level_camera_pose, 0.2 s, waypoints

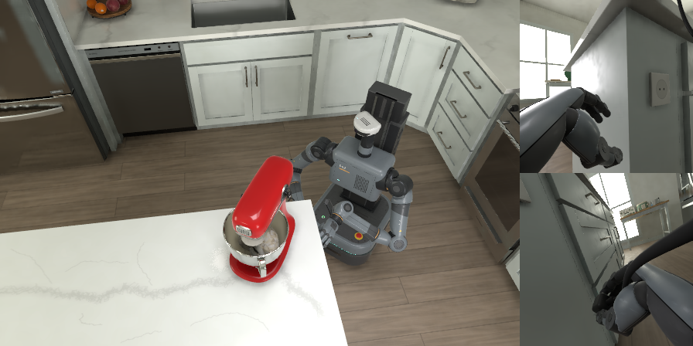R 44 1815 1049, -17 49 -85, -97 -22 7, 23, tips 15 28 123, 25 67 125, 6 69 125, -14 61 121. L 212 1623 968, -74 58 -33, 6 54 84, 55, tips 17 -11 124, 27 -83 124, 6 -83 124, -16 -83 121. Base. Camera 2255, -2 76 65, 100 2 0
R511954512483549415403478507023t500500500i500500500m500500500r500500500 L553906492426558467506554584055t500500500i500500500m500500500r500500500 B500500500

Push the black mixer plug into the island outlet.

R510940513490539408401486505008t509548474i497467486m500482493r500497500 L552904492425558468505553585056
